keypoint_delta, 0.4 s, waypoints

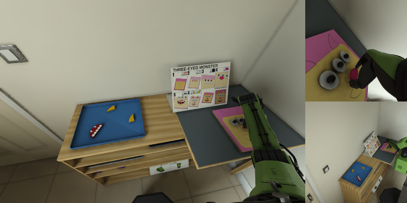R 571 587 374, 6 96 -27, 98 -1 19, 27, tips 15 17 124, 15 74 125, 6 44 66, -10 42 59. Base. Head -7 46. Camera 638, 0 72 70, 100 0 0

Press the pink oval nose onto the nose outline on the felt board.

R500521499513501505484502499t500506499i501496499m500500501r500499501 B500500500
